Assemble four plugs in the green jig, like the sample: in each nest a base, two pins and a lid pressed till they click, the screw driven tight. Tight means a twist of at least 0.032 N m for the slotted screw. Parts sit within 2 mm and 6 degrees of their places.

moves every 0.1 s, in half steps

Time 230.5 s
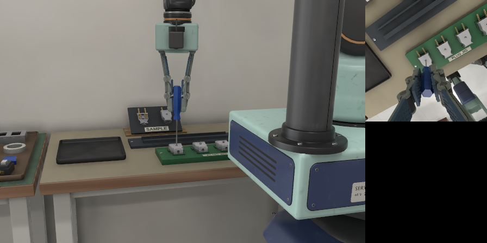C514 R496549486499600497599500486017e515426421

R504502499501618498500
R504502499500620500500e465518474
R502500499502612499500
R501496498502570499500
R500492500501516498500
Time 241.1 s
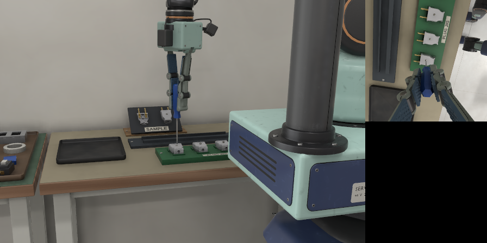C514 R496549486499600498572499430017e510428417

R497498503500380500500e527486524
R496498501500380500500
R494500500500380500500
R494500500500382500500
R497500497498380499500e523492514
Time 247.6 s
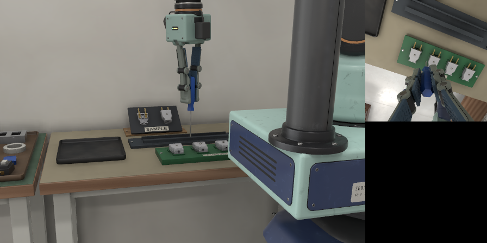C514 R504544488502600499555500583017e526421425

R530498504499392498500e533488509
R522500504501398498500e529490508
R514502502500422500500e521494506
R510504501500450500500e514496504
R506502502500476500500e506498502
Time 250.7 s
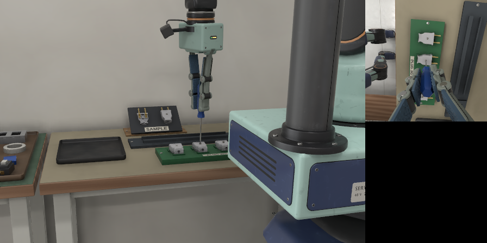C514 R510549489501600503443498582017e535419429

R500502500500550500500
R499502504500600500500e469510492
R497502503500618500500
R499502504500620500500
R501502504500622500500
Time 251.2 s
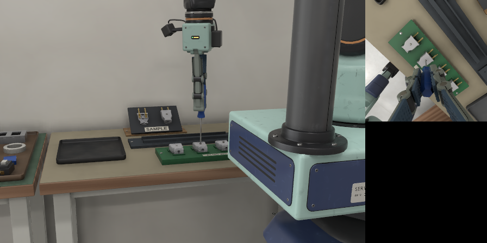C514 R509549489502600500531499595017e529420427

R501502504500620500500
R503502503500620500500e464514488
R503502503502620501500
R503502503502622501500
R503502503501620498500
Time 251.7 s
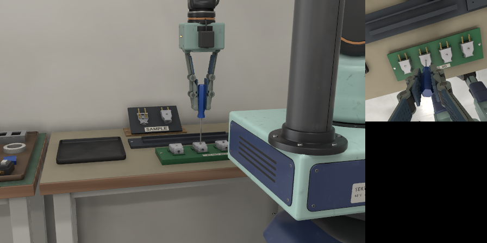C514 R510549490501600498599500513017e522423425

R504502501501620498500e461516483
R504502499502620499500
R504502499502620499500
R504500499501612498500e460522479
R502496501501570498500
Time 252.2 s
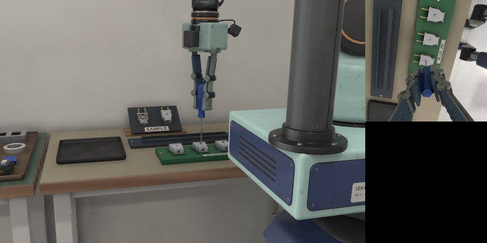C514 R511549490499600498560499420017e512428421

R500492500500516500500
R498494501500454500500
R497498503500406500500
R495500503500384500500
R496498501498380499500e533484515
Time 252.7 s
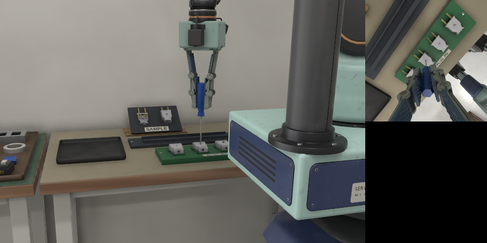C514 R510548490501600498596499473017e517425422

R496498501500380500500
R494500498500382500500
R497500497500380500500e528488512
R497500497498380499500
R497500497498380499500
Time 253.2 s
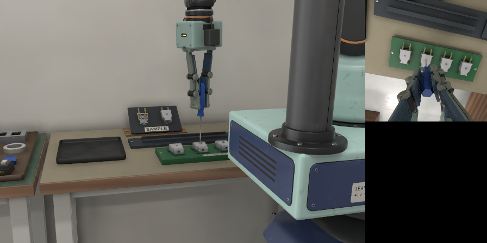C514 R509548490502600499566499575017e525422426

R497500495500380500500
R500500494500382500500
R502500494500382500500e525492507
R501502496498380499500
R501502496498386499500
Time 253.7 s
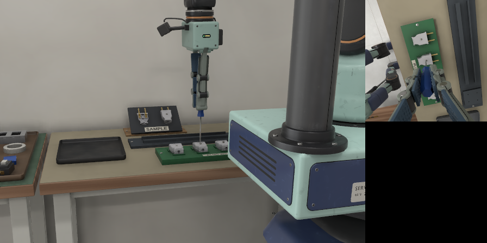C514 R509548488502600502461499592017e533419428

R503504497500418500500
R502504499500452500500
R499502502500480500500
R498502508500498500500
R499502504500514500500
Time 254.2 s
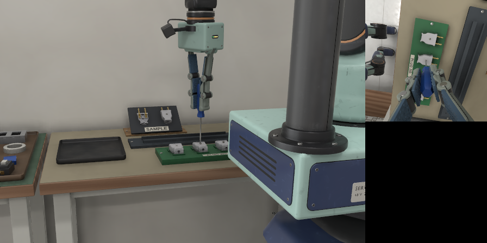C514 R510549489501600502436499577017e536419430

R500504500500522500500
R501502498500516500500
hold
R500502500500502500500
hold
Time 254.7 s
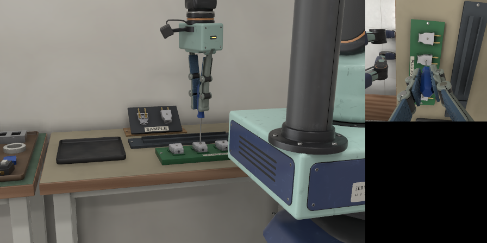C514 R509549489501600502444499583017e535419430

hold
R500502500500550500500e483504493
R499502502500600500500
R499502504500618500500
R501502504500620500500
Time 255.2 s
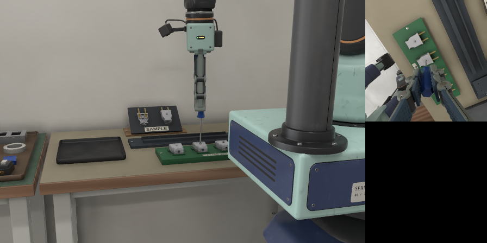C514 R509549489502600501509499600017e531420428

R501502504500622500500e466512489
R503502503500620500500
R503502503502618501500
R503502503502620499500
R503502503501620498500e460516485
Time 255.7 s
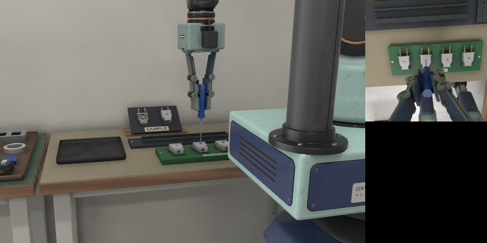C514 R510549490501600499594499534017e523423426

R504502501500620500500
R506502502502620499500
R506502500502620499500e460518481
R504502499501620498500
R502500499501612498500
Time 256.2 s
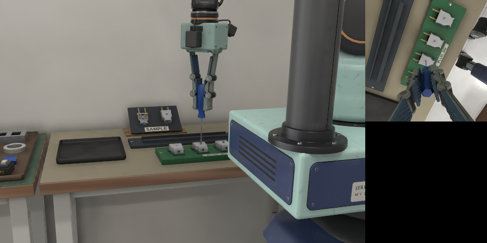C514 R511549490499600498572499431017e513427421

R502496499501570498500
R501492498500516500500
R499492502500454500500e516492502
R497498503500406500500e528486512
R495500503500384500500
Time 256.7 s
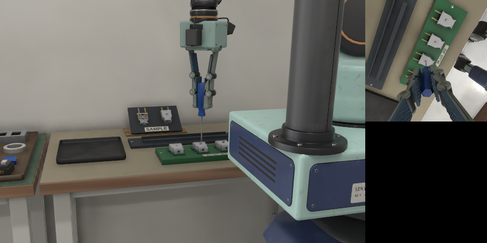C514 R511548490500600498588499452017e514427421

R496500501498380499500
R496500501498380499500
R494500500500380500500e530486512
R494498498500382500500
R495500495500380500500
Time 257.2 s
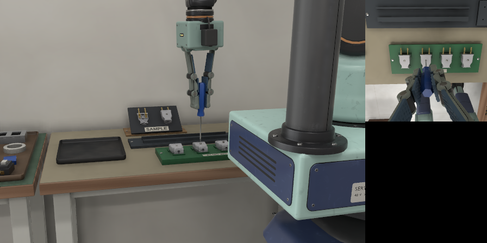C514 R509548490502600500581499559017e523422425

R499500496500380500500
R499500496498382499500e528490510
R499500496498382499500
R500500494498380499500
R503502495500382500500
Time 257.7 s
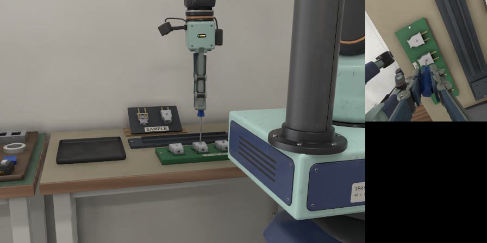C514 R509548488502600501483499598017e532419428

R503502497500388500500e521494506
R503504497500416500500
R501504498500450500500
R499502504500480500500
R498502508500498500500
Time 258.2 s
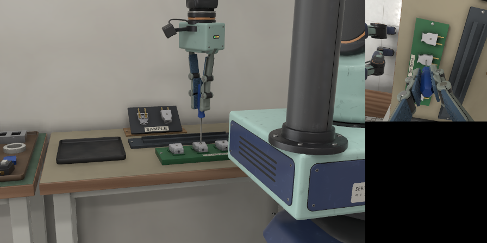C514 R510549489501600502435499576017e536419429

R499502504500514500500
R501502498500522500500
R501502498500516500500
hold
hold
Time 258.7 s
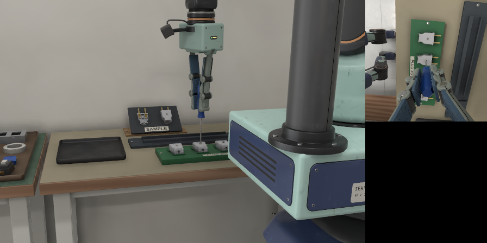C514 R510549489501600502443499582017e535419429

R500502500500550500500
R499502502500600500500
R499502504500618500500e466510489
R499502504500620500500
R501502504501620498500
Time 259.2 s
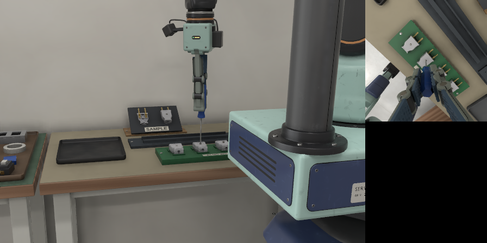C514 R509549489502600500531499595017e529421427

R501502504500618500500
R503502503502620501500e466512489
R503502503502622501500
R504502501502620499500
R504502501501618498500
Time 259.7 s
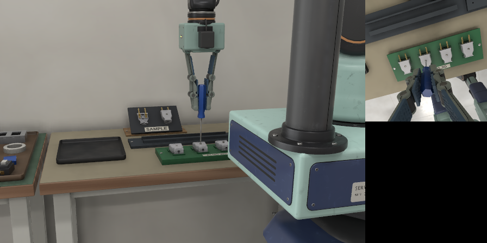C514 R510549490501600499599499513017e521423424

R504502501501620498500e459520483
R504502501501620498500
R504502499502620499500
R504500499502612499500e461522477
R504496499501570498500
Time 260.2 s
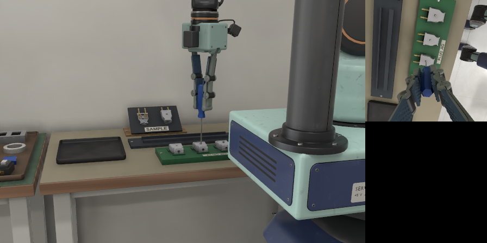C514 R511549490499600498560499420017e511428420

R500492500500516500500
R499494502500454500500
R499498502500406500500
R495500503500384500500e535482517
R494498500498380499500
